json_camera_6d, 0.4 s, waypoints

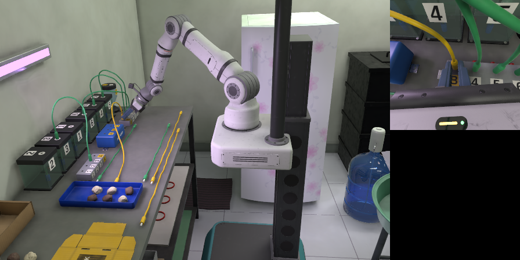R -371 -74 1846, -73 64 24, -5 -40 91, 11. Base. Camera 1518, -5 -91 -41
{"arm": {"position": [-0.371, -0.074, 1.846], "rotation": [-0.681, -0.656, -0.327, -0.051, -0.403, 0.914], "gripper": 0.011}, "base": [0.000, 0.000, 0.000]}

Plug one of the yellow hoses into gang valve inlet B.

{"arm": {"position": [-0.370, -0.056, 1.853], "rotation": [-0.703, -0.640, -0.310, -0.049, -0.390, 0.919], "gripper": 0.000}, "base": [0.000, 0.000, 0.000]}
